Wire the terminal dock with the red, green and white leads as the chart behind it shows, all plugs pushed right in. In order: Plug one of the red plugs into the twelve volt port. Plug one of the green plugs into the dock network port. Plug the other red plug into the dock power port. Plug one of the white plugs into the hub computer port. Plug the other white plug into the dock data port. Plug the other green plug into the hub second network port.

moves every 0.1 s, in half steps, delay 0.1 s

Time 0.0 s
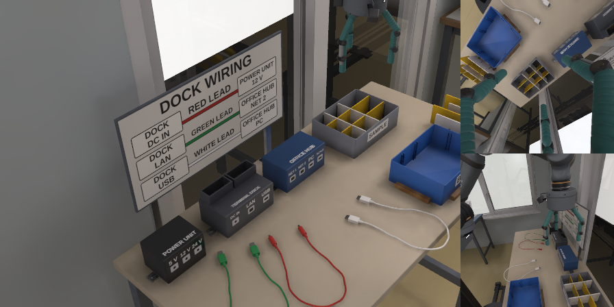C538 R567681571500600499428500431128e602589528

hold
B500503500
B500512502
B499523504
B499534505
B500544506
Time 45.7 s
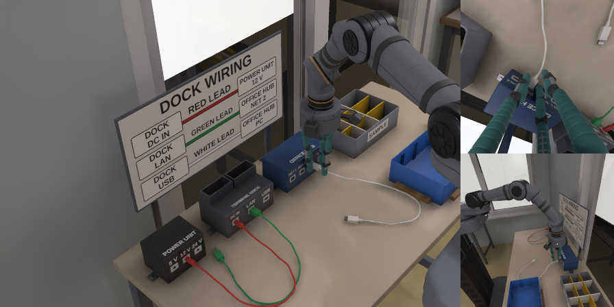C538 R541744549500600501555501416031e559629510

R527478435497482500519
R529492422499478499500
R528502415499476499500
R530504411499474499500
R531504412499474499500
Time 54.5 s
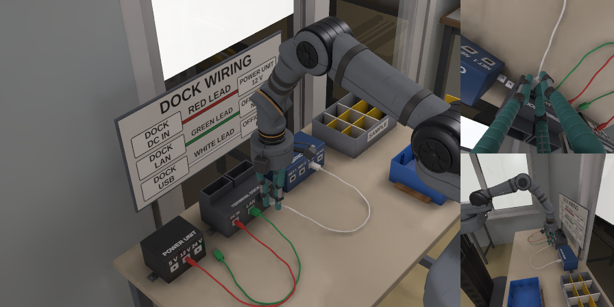C538 R509748520500600500557500418021e534628493

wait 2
R492498510503500503500
R499500501500500500510
R500500500
hold
R503500500
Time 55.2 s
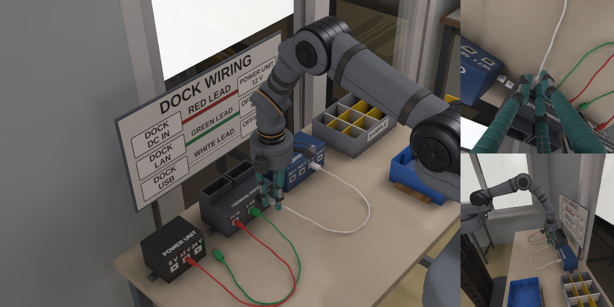C538 R509748520500600500557500418028e533627493

hold
hold
hold
R502478490
R500460479500498500500
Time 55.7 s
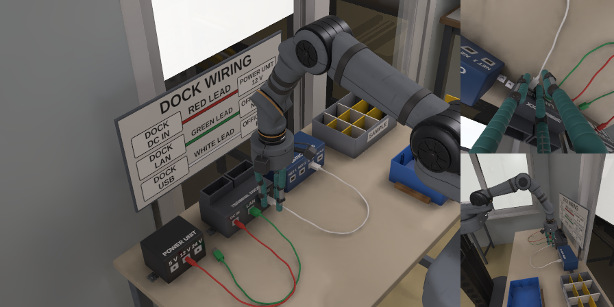C538 R509746519500600500556500417031e534625492

R477464456500490500500
R452482435499482499519
R434496425500478497500
R429502422500476500500
R427504420500476500500
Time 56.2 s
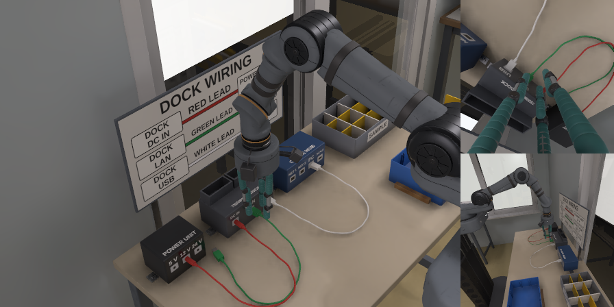C538 R496741502500600500569500428042e524620480

R429504422500478500500
R429504422500478500500
R431504425500478500500
R443502441499484501500
R461502457499490501500
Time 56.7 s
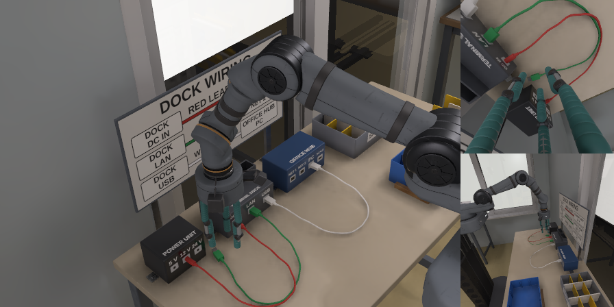C538 R476742481500600500582500443050e512624465

R480502478
hold
hold
hold
hold
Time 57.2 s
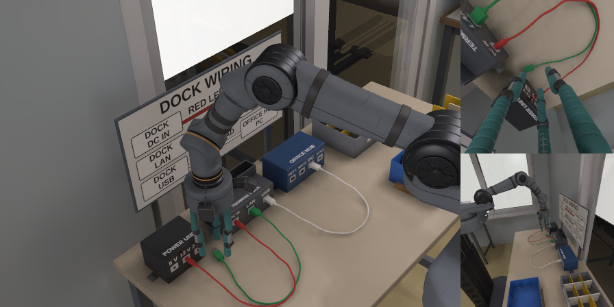C538 R475743479500600500583500444050e511624463

R508514515500504500484
R516532526500508500500
R516550523500508500500
R506556513500506500500
R500546503
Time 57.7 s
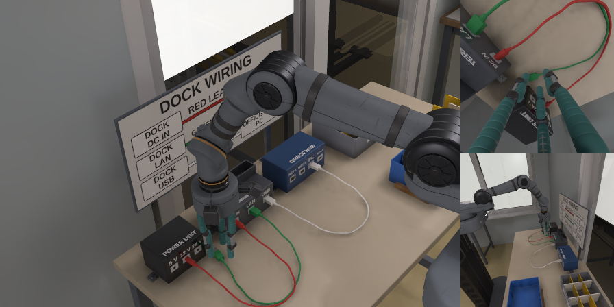C538 R478752483500600500580499440034e511633467

R499530499
R501514499
hold
hold
R500500500500500500497
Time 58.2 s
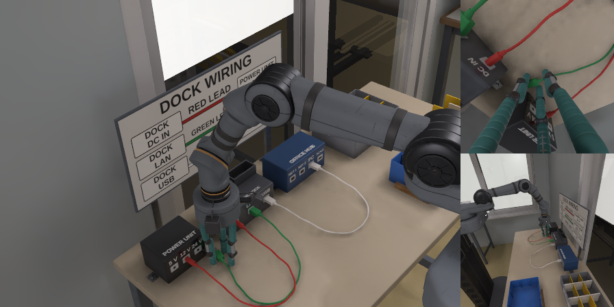C538 R478756483500600500580500440034e510636467

hold
R500500500500500500487
hold
hold
hold
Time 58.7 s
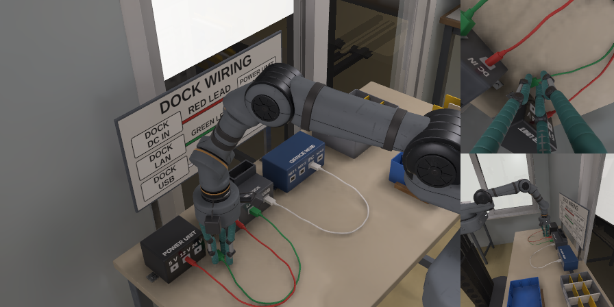C538 R478756483500600500580500440023e510636467

hold
hold
R509472492500500500489
R521444484500498500500
R539432492
R556438508499498499500
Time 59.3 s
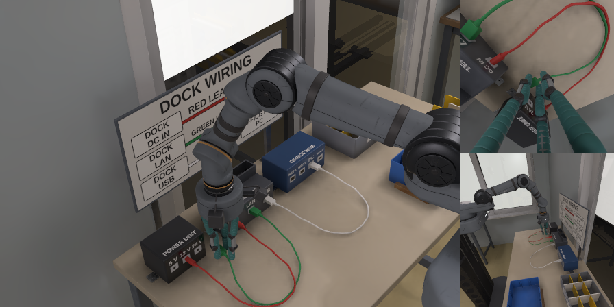C538 R484745482499600501581501441021e513624466

R568462539499496499500
R574486563
R576498574499498499500
R576500577499496499500
R577500576
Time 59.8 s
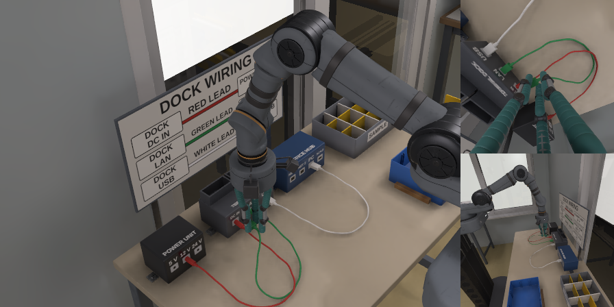C538 R504741499500600500583500444021e526616480

R574500576501498499500
R574500576501496499500
R574500576
R574500576500498500500
R574500576500496500500
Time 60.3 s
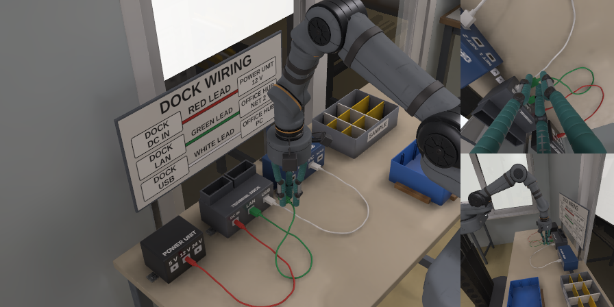C538 R523741518500600500584500446021e542616495

R574502576
R572504576501498499500
R558512572501496499500
R539520564
R513526545
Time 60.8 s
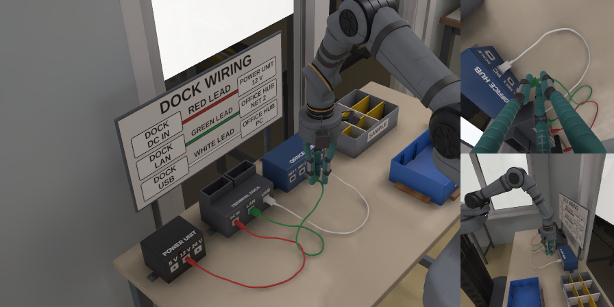C538 R540745539500600499586499448021e557623507

R495528527
R488518514503498500500
R490504507
R494498503
hold
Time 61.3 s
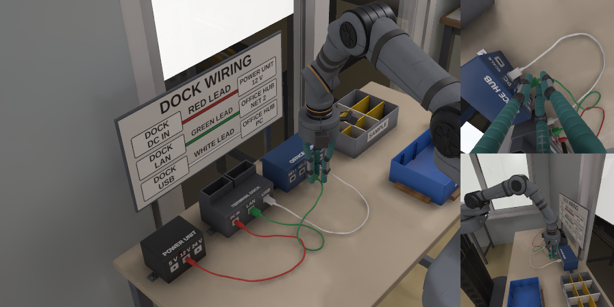C538 R538748542500600500586500449021e556628509

R499500501
hold
hold
hold
hold
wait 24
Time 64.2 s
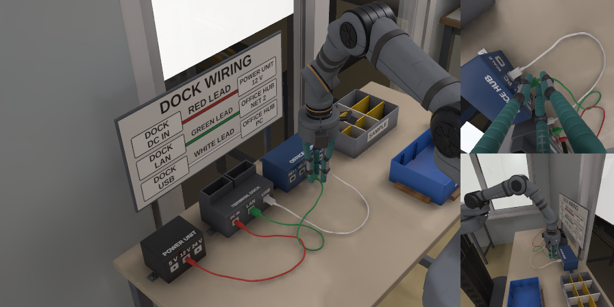C538 R538748542500600500586500449021e556628509

hold
hold
hold
hold
hold
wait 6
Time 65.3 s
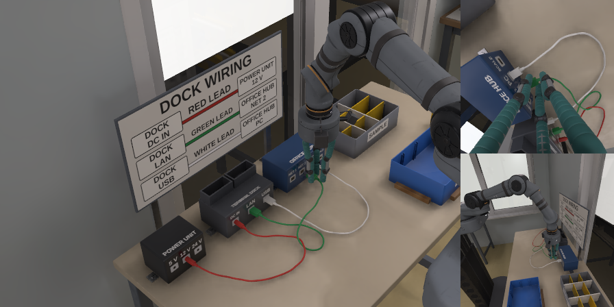C538 R538748542500600500586500449021e556628509

hold
R497500503500502500500
R494500503500506500500
R491502505
R493502507
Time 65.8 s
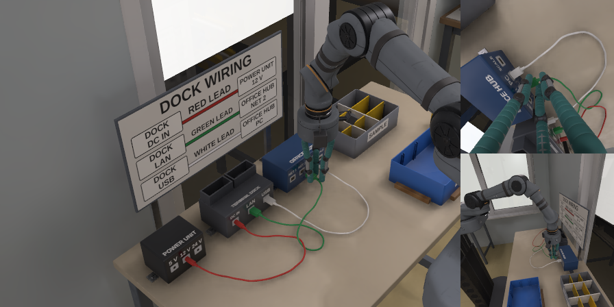C538 R537748542500600500585500447021e556629509

R494500508
R495500507
R493500507
R490500509501502501500
R488500511
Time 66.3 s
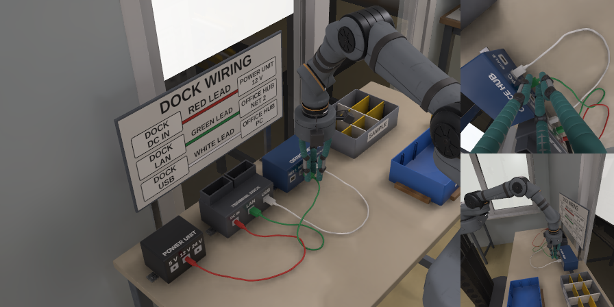C538 R536748544501600499585499447021e555631509

R488500511503504503500
R487500512503506503500
R484500515504506504500
R481500518
R479498519506502503500
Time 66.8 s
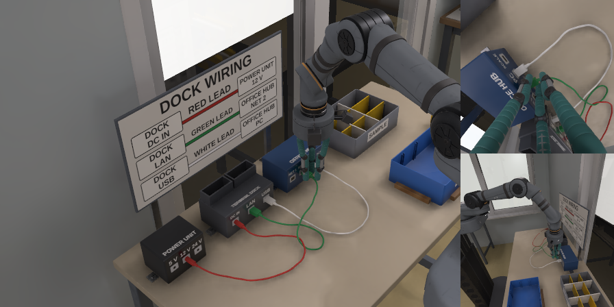C538 R535748545499600500583501444021e555632509

R479498519506502503500
R479498522
hold
hold
hold
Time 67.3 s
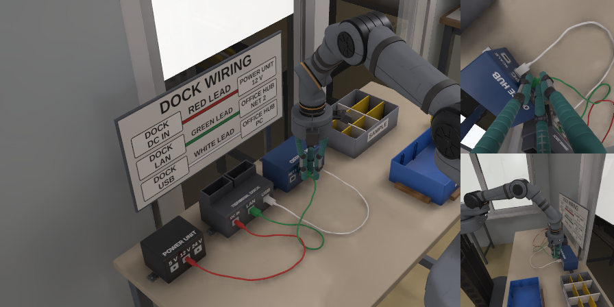C538 R534748545500600499582500443020e555633509

R479498519507500505500
R484500515
R494500508503500500500
R501500501500500500510
R503500500500500500500
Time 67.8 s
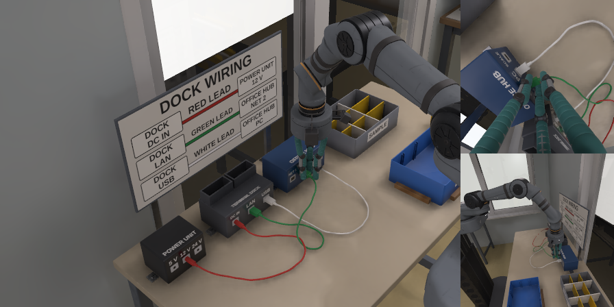C538 R534748545500600500582500443025e555632509

hold
hold
hold
hold
R506476492
